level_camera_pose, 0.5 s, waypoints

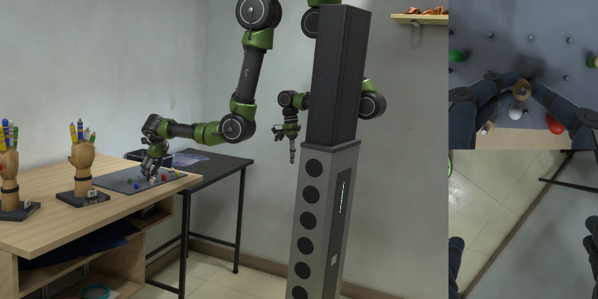R 299 419 1942, -4 87 49, -34 -48 81, 126, tips 0 -75 146, 12 74 147, -12 74 147. L -269 513 1749, -29 94 19, 54 0 84, 14, tips 0 16 146, 12 -14 148, -12 -15 147. Base. Camera 552, 1 22 98, 100 -7 0
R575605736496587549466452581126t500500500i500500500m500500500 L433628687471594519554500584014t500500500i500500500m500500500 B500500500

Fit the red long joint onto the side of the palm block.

L431615682473595518550498586000t500485493i500512495m500511496
